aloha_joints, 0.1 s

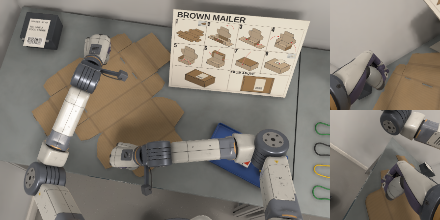R joints 62 7 -86 106 51 -56 18, 355 195 41, 1 10 -99, 14 98 10, 0, tips 21 44 80, 17 48 125, 6 44 74, -10 40 66, -22 38 60. L joints 46 34 -32 89 28 -59 23, 729 245 142, 38 -4 -92, -92 10 -39, 0, tips 21 -44 80, 17 -48 125, 6 -44 75, -10 -40 66, -22 -38 60. Torso joints 698. Camera 122 42 1245, 33 1 -94, 0 -100 -1
[0.810, 0.587, -0.550, 1.560, 0.495, -1.021, 0.410, 0.00, 0.021, -0.044, 0.080, 0.017, -0.048, 0.125, 0.006, -0.044, 0.075, -0.010, -0.040, 0.066, -0.022, -0.038, 0.060, 1.082, 0.129, -1.503, 1.858, 0.898, -0.979, 0.308, 0.00, 0.021, 0.044, 0.080, 0.017, 0.048, 0.125, 0.006, 0.044, 0.074, -0.010, 0.040, 0.066, -0.022, 0.038, 0.060, 0.698]

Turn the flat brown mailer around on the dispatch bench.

[0.885, 0.462, -0.593, 1.358, 0.434, -0.930, 0.383, 0.00, 0.021, -0.045, 0.080, 0.016, -0.048, 0.125, 0.006, -0.044, 0.075, -0.010, -0.040, 0.066, -0.022, -0.038, 0.060, 1.082, 0.129, -1.502, 1.859, 0.898, -0.978, 0.307, 0.00, 0.021, 0.044, 0.080, 0.017, 0.048, 0.125, 0.006, 0.044, 0.075, -0.010, 0.040, 0.066, -0.022, 0.038, 0.060, 0.698]
